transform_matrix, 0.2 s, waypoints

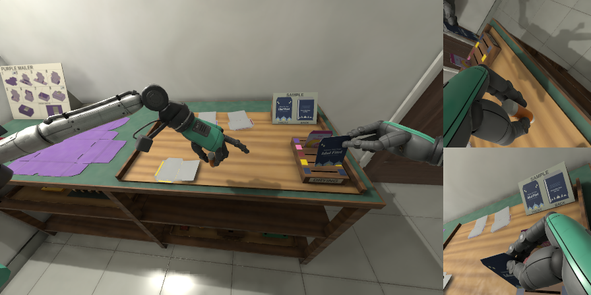R 573 -161 921, -12 92 -36, 99 12 -1, 0, tips 15 39 123, 24 49 125, 6 50 125, -10 42 56, -22 41 51. L 476 173 869, 20 6 -98, -3 100 6, 12, tips 16 -32 124, 21 -59 127, 4 -58 126, -24 -139 101, -20 -37 55. Base. Head 18 29. Camera 190 28 1204, 69 27 -67, 30 -95 -7
right matrix: -0.033 0.993 -0.116 0.573 0.362 0.120 0.925 -0.161 0.932 -0.011 -0.363 0.921; gripper: 0.000; thumb: 0.015 0.039 0.123; index: 0.024 0.049 0.125; middle: 0.006 0.050 0.125; ring: -0.010 0.042 0.056; little: -0.022 0.041 0.051
left matrix: -0.978 -0.031 0.204 0.476 -0.019 0.998 0.062 0.173 -0.206 0.057 -0.977 0.869; gripper: 0.012; thumb: 0.016 -0.032 0.124; index: 0.021 -0.059 0.127; middle: 0.004 -0.058 0.126; ring: -0.024 -0.139 0.101; little: -0.020 -0.037 0.055
base: 0.000 0.000 0.000
head: 0.315 0.511

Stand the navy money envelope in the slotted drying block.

right matrix: -0.033 0.993 -0.116 0.573 0.361 0.120 0.925 -0.160 0.932 -0.011 -0.363 0.921; thumb: 0.020 0.071 0.106; index: 0.017 0.028 0.113; middle: 0.004 0.028 0.108; ring: -0.011 0.043 0.056; little: -0.021 0.041 0.051
left gripper: 0.000; thumb: 0.017 -0.043 0.121; index: 0.021 -0.051 0.124; middle: 0.004 -0.053 0.123; ring: -0.023 -0.140 0.101
